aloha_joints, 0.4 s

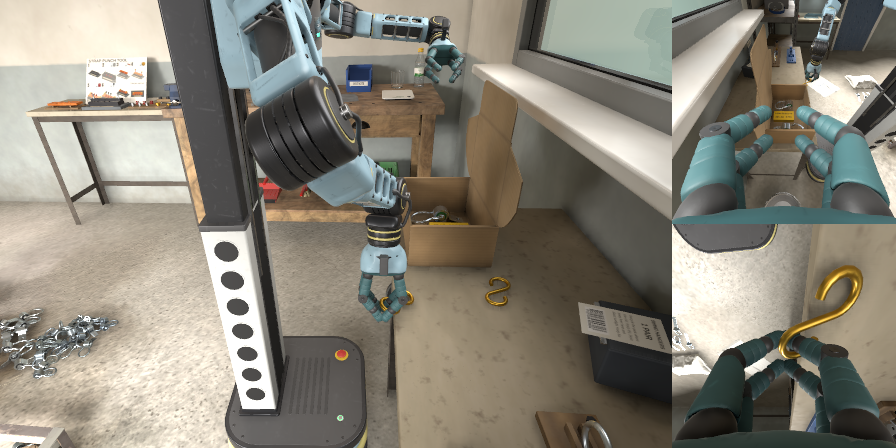R joints 23 61 -84 114 28 -74 74, 238 -292 823, -2 -26 -97, 100 -6 0, 0, tips 19 -5 129, 19 3 130, -19 6 130, -19 -5 130. L joints 40 71 -45 80 142 -87 -5, 448 298 1155, -5 -90 -42, -100 5 0, 25, tips 18 21 132, 19 -21 131, -19 -20 131, -19 21 131. Torso joints 868. Base. Camera 186 -855 1327, -4 87 -49, 100 3 -4
[0.693, 1.246, -0.787, 1.405, 2.471, -1.511, -0.092, 0.23, 0.018, 0.021, 0.132, 0.019, -0.021, 0.131, -0.019, -0.020, 0.131, -0.019, 0.021, 0.131, 0.395, 1.060, -1.464, 1.989, 0.495, -1.287, 1.289, 0.00, 0.019, -0.005, 0.129, 0.019, 0.003, 0.130, -0.019, 0.006, 0.130, -0.019, -0.005, 0.130, 0.868, 0.000, 0.000, 0.000]

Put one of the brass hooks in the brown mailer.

[0.694, 1.246, -0.788, 1.404, 2.471, -1.511, -0.092, 0.22, 0.018, 0.021, 0.132, 0.019, -0.021, 0.132, -0.019, -0.021, 0.131, -0.019, 0.021, 0.131, 0.466, 1.158, -1.391, 2.163, 0.610, -1.407, 1.247, 0.00, 0.019, 0.003, 0.126, 0.019, -0.009, 0.123, -0.019, -0.007, 0.123, -0.019, 0.007, 0.123, 0.868, 0.000, 0.000, 0.000]
